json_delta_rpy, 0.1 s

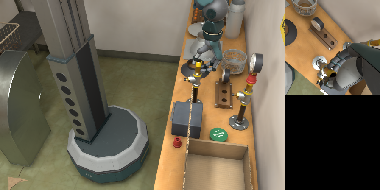R 594 -101 221, -58 -14 -80, 78 18 -60, 24, tips 15 29 124, 22 66 125, 4 70 125. Base. Camera 757 -920 862, -32 64 -70, 91 40 -5

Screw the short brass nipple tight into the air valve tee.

{"arm": {"rotation": {"roll": 0.1, "pitch": 0.2, "yaw": -10.2}, "grip": 0.10}}
